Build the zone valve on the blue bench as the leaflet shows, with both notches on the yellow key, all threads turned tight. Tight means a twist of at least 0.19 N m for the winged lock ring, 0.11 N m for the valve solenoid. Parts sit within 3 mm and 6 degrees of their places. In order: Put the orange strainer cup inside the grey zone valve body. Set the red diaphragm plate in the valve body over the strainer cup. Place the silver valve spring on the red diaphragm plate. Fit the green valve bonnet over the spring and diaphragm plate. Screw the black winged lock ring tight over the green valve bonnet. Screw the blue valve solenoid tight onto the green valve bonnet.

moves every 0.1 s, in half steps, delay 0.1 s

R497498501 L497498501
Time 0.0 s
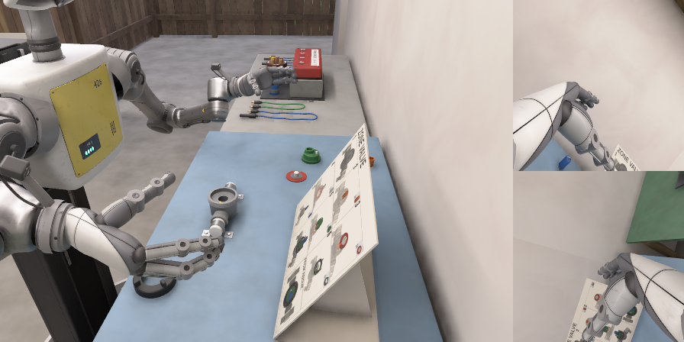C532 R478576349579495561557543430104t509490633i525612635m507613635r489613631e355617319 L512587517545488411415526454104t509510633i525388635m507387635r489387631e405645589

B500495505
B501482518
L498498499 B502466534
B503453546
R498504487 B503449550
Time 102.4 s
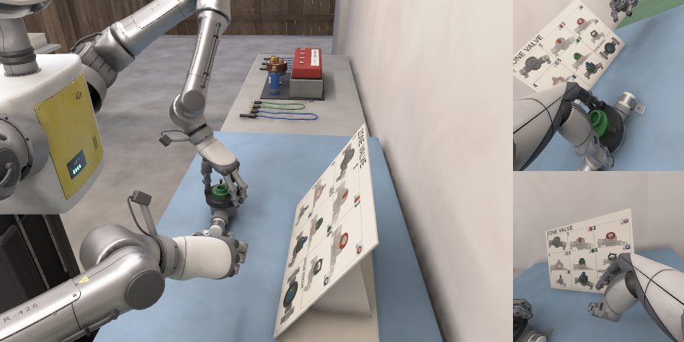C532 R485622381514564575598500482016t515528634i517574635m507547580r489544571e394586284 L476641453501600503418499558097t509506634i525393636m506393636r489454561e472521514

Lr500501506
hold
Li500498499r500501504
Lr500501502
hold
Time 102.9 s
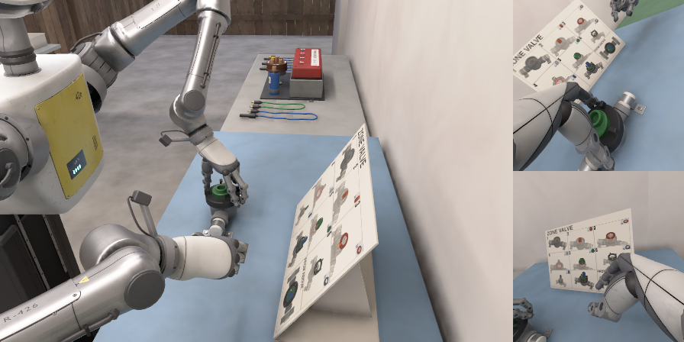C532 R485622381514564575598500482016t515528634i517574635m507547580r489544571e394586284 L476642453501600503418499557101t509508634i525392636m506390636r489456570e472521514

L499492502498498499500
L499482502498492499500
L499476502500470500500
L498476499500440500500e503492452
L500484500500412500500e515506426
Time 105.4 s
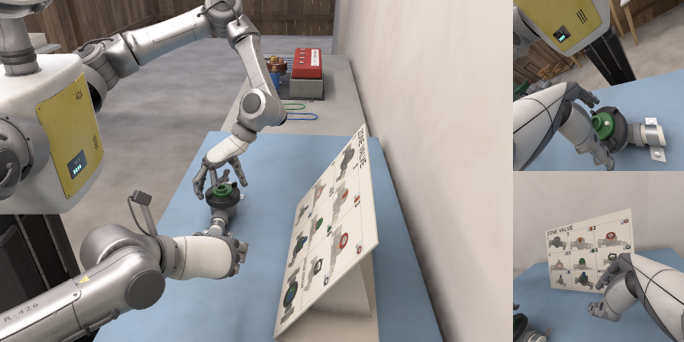C532 R485622381514564575598500482016t515528634i517574635m507547580r489544571e394586284 L476637454502600499586499550103t509508634i525389635m507389636r489457571e476543533

L496524503496456500500t501495500i500506500m500506500
L497522501498480499500t501496500m500509500
Lt500501500i500504500m500504500
Li500505500m500504500
Lt500492501i500503501m500501500r500500499
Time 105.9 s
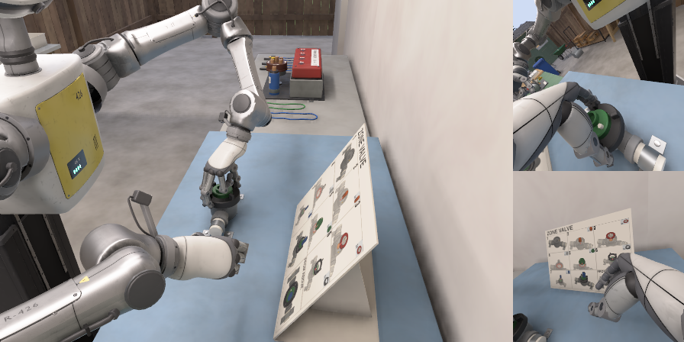C532 R486622381514564575598500482016t515528634i517574635m507547580r489544571e394586284 L476641454502600499560499580092t510504634i525395635m507397636r489457571e472544541

Lt501488502i500502501m500502500r500500497
L499500502500516500500t500489501i500502501m500502500
L499500502500542500500t500489501i500505501m500504500r500500497
L499500502500572500500t500489501i500506501m500505500r500500497
L501500503500596500500t500488501i500507501m500506500e537512422
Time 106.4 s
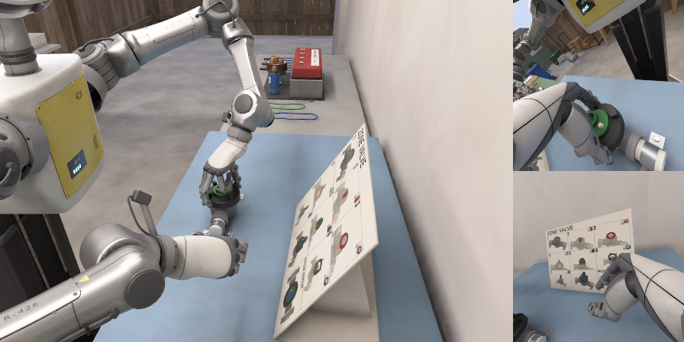C532 R485622381514564575598500482016t515528634i517574635m507547580r489544571e394586284 L476641454503600498570499571088t510502634i526397636m507398636r489457568e474545539

L502500501500612500500t499487501i499508501r500499498
L502500501501618498500t499486501m499507500r500499498
L502500501501618498500t499485501i499509501m499508500r500499498
L503500499503618499500t499484501r500499498e520492391
L503500499503618499500t499482501i500509501m500509500r500499498
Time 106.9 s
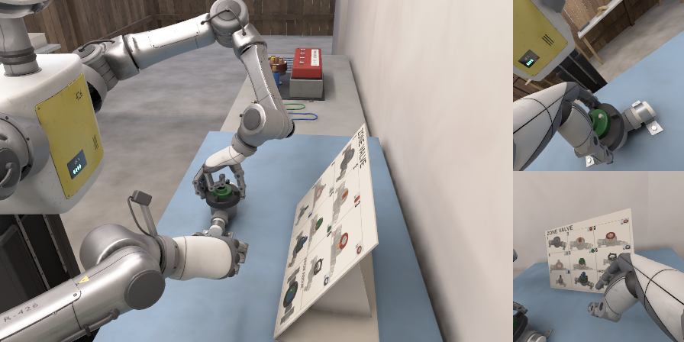C532 R485622381514564575598500482016t515528634i517574635m507547580r489544571e394586284 L476642455500600496599499485087t510501634i525398636m507398636r489455564e482547518

L501500498501618498500t499481501i499510501r500499498
L502500496501620498500t499480501i499511501m500510500e498476415
L502500496502620496500t499480501m500511500r500499498
L499500497502618496500t499480500i499512501m500511499
L499500497501618498500t499480500e485464447
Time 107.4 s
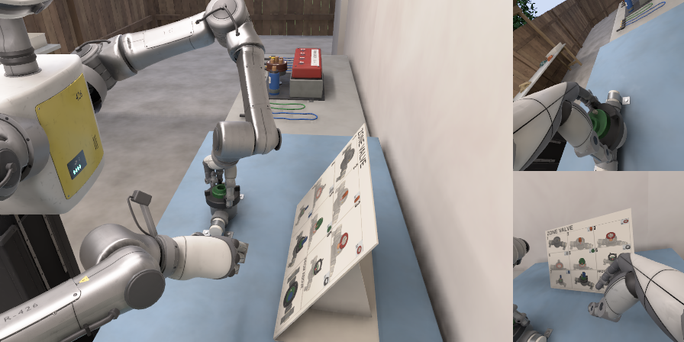C532 R485622381514564575598500482016t515528634i517574635m507547580r489544571e394586284 L477642454497600498537499407086t510500634i525398636m507398636r489454562e483541497

L499500497501618498500t499480500
L497500496501618498500t498480501
L497500496501618498500t498480501
L497500496500618500500t498480501e481458501
L497498496500618500500t498480500i500511501
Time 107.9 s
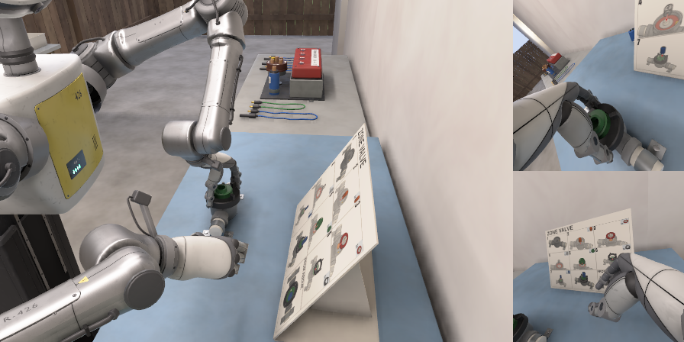C532 R485622381514564575598500482016t515528634i517574635m507547580r489544571e394586284 L477642454497600501447499415085t510500634i525398636m507398635r489453561e479532489

L495498497501618498500t498479500i500510501m500510500
L495500497499618497500t498479500e484466551
L494500499498618499500t498479500
L496498500500608500500t498479501
L495498502500590500500t497479501e483484577
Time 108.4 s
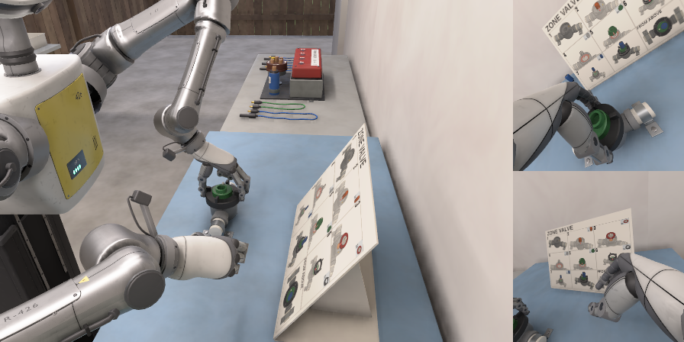C532 R485622381514564575598500482016t515528634i517574635m507547580r489544571e394586284 L476642453500600503401499514085t510501634i525399636m507399635r489453561e474522500

L495498502498562499500t499489501i500505501m500505500e491500568
Lt500499500i500499500m500499500
L497498501500508500500t500500499
Lt500501500m500499500
Li500499500m500499500
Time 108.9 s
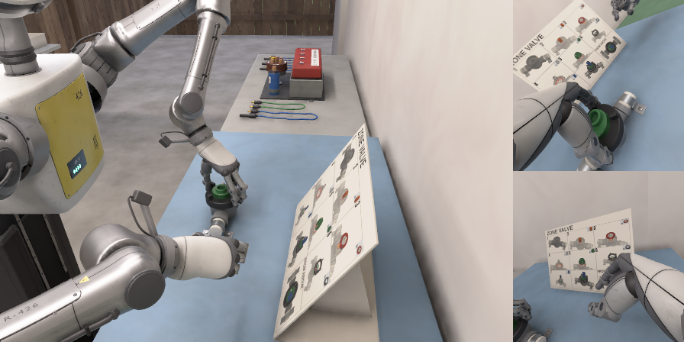C532 R486622381514564575598500482016t515528634i517574635m507547580r489544571e394586284 L476642453502600503417500556088t510502634i525398636m506398635r489453561e472520512

Lt500500501
Lt499504500i500495500m500495500r500500501
Lt499506500i500494500m500492500r500502505
Lt499506499i500494500r500501506
Lt500502500r500501506
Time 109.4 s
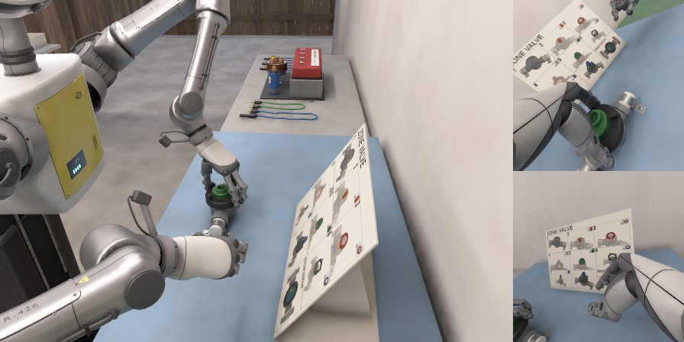C532 R485622381514564575598500482016t515528634i517574635m507547580r489544571e394586284 L476642453502600503418500557096t509506634i525394636m506394635r489454561e472520512

Lr500501505
Lt500495501m500503500r500502504
Lt500489503i500503501m500506501r500501500
Lt500489502i500504501r500500497
Lt499496501i500502500m500502500
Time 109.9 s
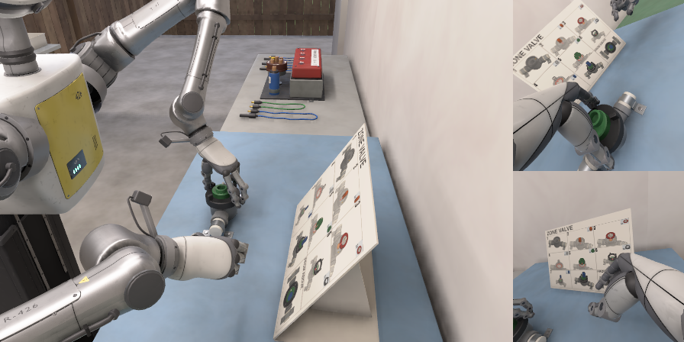C532 R485622381514564575598500482016t515528634i517574635m507547580r489544571e394586284 L476642453501600503418500557099t509506634i525390636m506392636r489457570e472520512

L499496502498498499500t499498500r500500497
L499488502498492499500t499500500r500499497
L499482502500474500500r500499498
L500482500500450500500t499506499i500497500m500495500r500501506
L500490500500430500500r500501506
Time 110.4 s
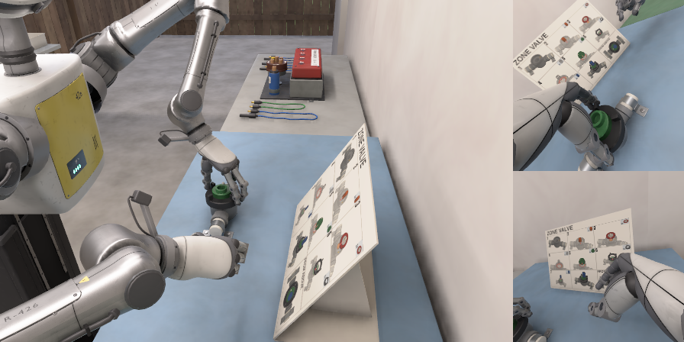C532 R485622381514564575598500482016t515528634i517574635m507547580r489544571e394586284 L476640453502600502415500553094t510504635i525393636m506394636r489456565e471519511

L500502500500424500500t500503499r500501505e522526442
L500512500500436500500
L497518501500460500500r500500501
L498516504500482500500t501496500i500503500m500502499
Lt501493500i500506500m500506499
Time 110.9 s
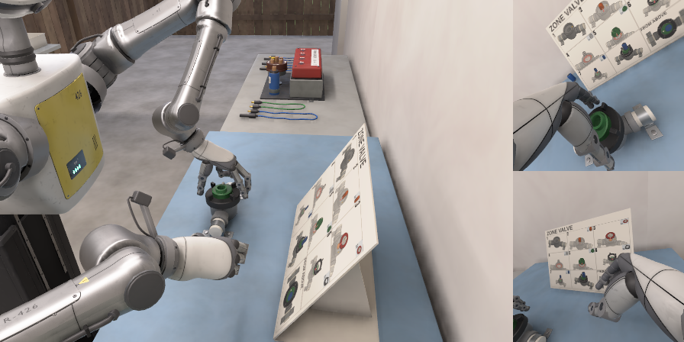C532 R486622380514564575598500482016t515528634i517574635m507547580r489544571e394586284 L476641453500600503400500498102t509508634i525390635m506390636r489457571e476525500

Lt501491500i500508500m500509500
Lt501495500i500504499m500506500
Lt500501500i500504499m500506500
Lt500494501i500501500m500502500
Lt501484501i500504501m500505500r500500498
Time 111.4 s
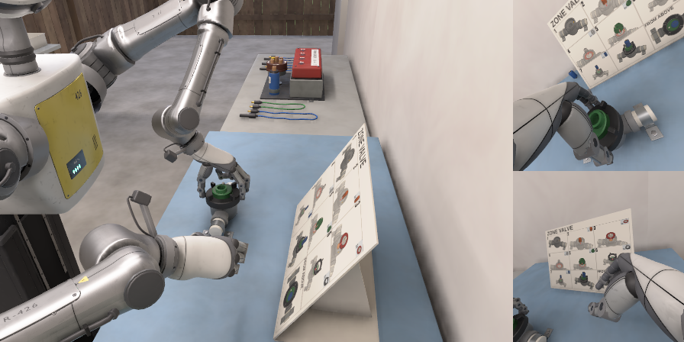C532 R485622381514564575598500482016t515528634i517574635m507547580r489544571e394586284 L476642453500600503400500496088t510502633i525398635m506398635r489457571e476526499

Lt501474501i500509502m500509500r500500497
Lt501472500i500511501m500512500r500500497
Lt501473500r500500497
L499500502500504500500t501474499r500500497
L499500502500512500500t501474499r500500497
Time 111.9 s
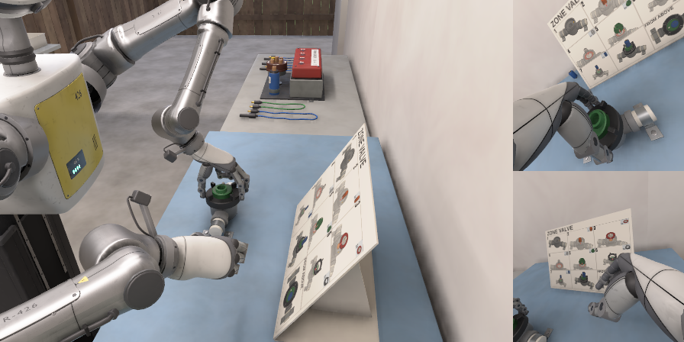C532 R485622381514564575598500482016t515528634i517574635m507547580r489544571e394586284 L476642453500600503400500496084t510500634i526400636m506398635r489457568e476526499

L499498502500522500500t501474500i499510501r500500497
L499498502500530500500t501474500r500499497
L499498502500534500500t501474500r500499497
L499498502500534500500t501473499m501512499
L499498502500534500500t501473499r500499498e490486522
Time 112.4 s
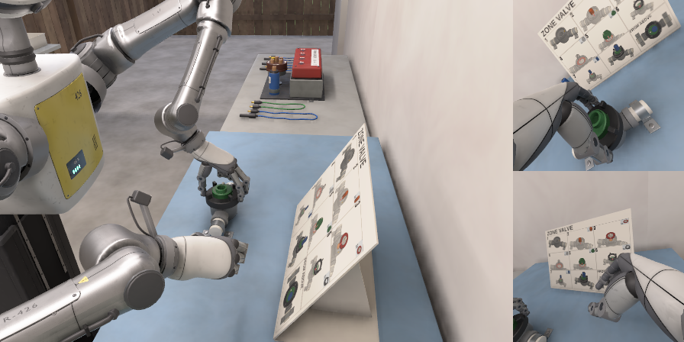C532 R485622381514564575598500482016t515528634i517574635m507547580r489544571e394586284 L476642453500600503401500513085t510500634i525400636m505399635r489456563e476524503

L498498499500530500500t501474500
L496498498500524500500t500474500i501511501r500499499
Lt500474500r499498499
L498498499t500474500
Lt499475500m504511500
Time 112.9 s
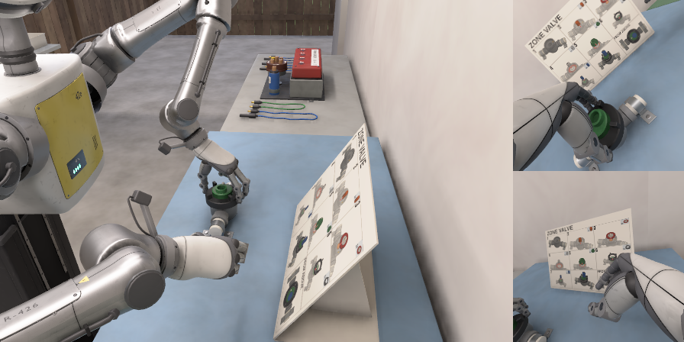C532 R485622381514564575598500482016t515528634i517574635m507547580r489544571e394586284 L476642453501600504405500530084t510499634i524399636m503399635r489454561e474522506

Lt499475499
Lt499487501i501506501m502506500
Lt500500501i500501500m499500500
Lt500501500i500499500
Lm500499500
Lt500499500i500499500m501499500
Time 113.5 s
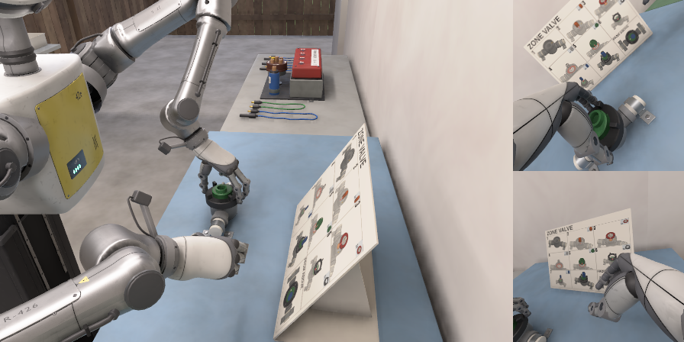C532 R485622381514564575598500482016t515528634i517574635m507547580r489544571e394586284 L476642453501600503405500532088t510502634i524398636m502398635r488453560e474522506

Lt500499500i500499500m501499500
Lt499504500i500495500m501495500
Lt499506500i501492500m502492500r500502505
Lt499507500r501503507
Lt500503500i501498500m502497500r501503507
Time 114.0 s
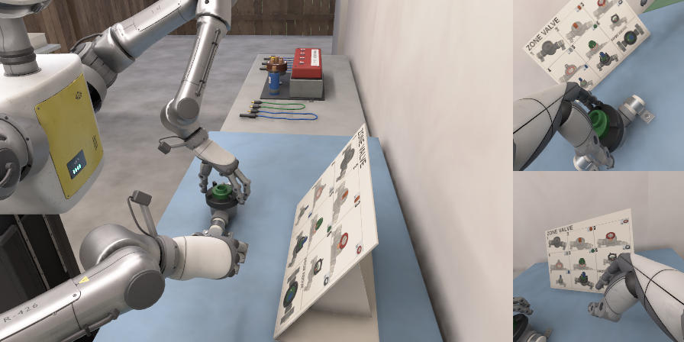C532 R485622381514564575598500482016t515528634i517574635m507547580r489544571e394586284 L476642453501600503406500533101t509508634i524390635m504391636r489454563e474522506

L497490501i501500500r500501506
L497474501t500499500m501500500
L498448504500496500500m501500500r500500503
L500422504500490500500e447424515
L512420507500468500500t501496500i500499499m501503500e446428503
